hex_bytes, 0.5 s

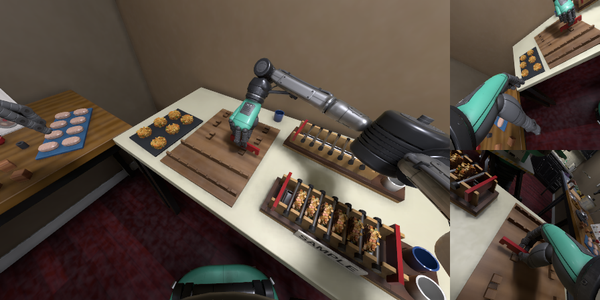R 70 366 371, 0 100 0, -60 1 -80, 4, tips 15 38 124, 23 57 126, 6 56 126, -10 41 57, -22 41 52. L -403 203 191, 1 100 0, -41 0 -91, 96, tips 15 12 123, 21 -106 124, 4 -106 125, -13 -107 122, -28 -104 102. Base. Camera 424, 0 74 67, 100 0 0

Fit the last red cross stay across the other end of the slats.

B6266464880080EBC9FFF8008008008008008008008008007F48097F9800800800800800800800800800000800800800800800800800800800800800800800800800800800800
